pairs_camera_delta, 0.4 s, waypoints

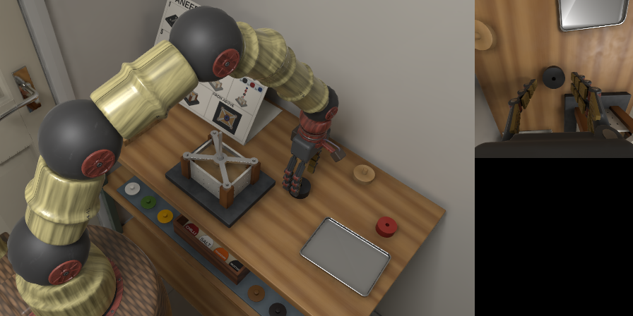R 170 51 1275, -4 62 78, -66 57 -49, 78. Base. Camera 1081, 3 -62 -78

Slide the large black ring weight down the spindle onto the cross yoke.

position x=+0 y=+22 z=+27 rotation rx=+0.2 ry=+0.2 rz=-0.2 grip=-29 | base forward=+1 left=+0 turn_left=+0.0
